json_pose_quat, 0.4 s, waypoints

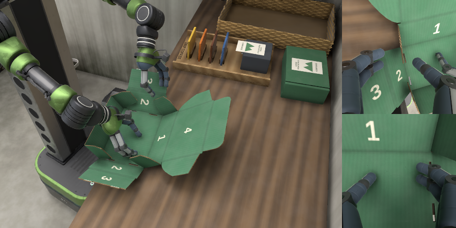R 490 -139 844, 57 14 -81, 37 -92 10, 69, tips 0 -49 145, 12 37 146, -12 37 146. L 461 48 936, 37 -8 -93, -1 -100 8, 49, tips 0 32 146, 12 -33 147, -12 -34 147. Base. Camera 933 -602 1687, -36 56 -74, 84 54 0
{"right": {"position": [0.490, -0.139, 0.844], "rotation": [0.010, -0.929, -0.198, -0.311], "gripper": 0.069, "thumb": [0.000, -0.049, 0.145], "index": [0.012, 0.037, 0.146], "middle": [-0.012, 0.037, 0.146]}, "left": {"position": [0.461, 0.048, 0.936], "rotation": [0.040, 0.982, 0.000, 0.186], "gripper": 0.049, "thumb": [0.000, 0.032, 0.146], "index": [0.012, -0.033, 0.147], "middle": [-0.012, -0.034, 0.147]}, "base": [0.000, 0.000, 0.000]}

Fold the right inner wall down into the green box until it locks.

{"right": {"position": [0.487, -0.142, 0.832], "rotation": [-0.013, -0.929, -0.206, -0.306], "gripper": 0.053, "thumb": [0.000, -0.032, 0.146]}, "left": {"position": [0.491, 0.044, 0.936], "rotation": [0.060, 0.990, 0.111, 0.064], "gripper": 0.034, "thumb": [0.000, 0.026, 0.146], "index": [0.012, -0.024, 0.147], "middle": [-0.012, -0.025, 0.147]}}
